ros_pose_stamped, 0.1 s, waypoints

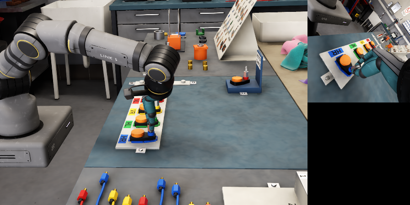R 476 -134 46, 0 0 -100, -28 96 0, 3, tips 13 28 104, 14 48 105, 5 38 53. Base. Camera 574 -1055 469, -9 93 -37, 100 8 -4
pose: {position: {x: 0.4762, y: -0.1340, z: 0.0460}, orientation: {x: -0.140, y: 0.990, z: -0.001, w: 0.002}}
gripper: {position: 0.0027}
thumb: {thumb_x: 0.0131, thumb_y: 0.0277, thumb_z: 0.1044}
index: {index_x: 0.0135, index_y: 0.0484, index_z: 0.1053}
middle: {middle_x: 0.0054, middle_y: 0.0376, middle_z: 0.0532}
base: {forward: 0.0000, left: 0.0000, turn_left: 0.000}

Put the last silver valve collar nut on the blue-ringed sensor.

pose: {position: {x: 0.4779, y: -0.1337, z: 0.0442}, orientation: {x: -0.012, y: 1.000, z: -0.001, w: 0.001}}
gripper: {position: 0.0000}
thumb: {thumb_x: 0.0158, thumb_y: 0.0454, thumb_z: 0.0984}
index: {index_x: 0.0162, index_y: 0.0324, index_z: 0.0988}
middle: {middle_x: 0.0053, middle_y: 0.0376, middle_z: 0.0531}
base: {forward: -0.0010, left: -0.0005, turn_left: 0.000}
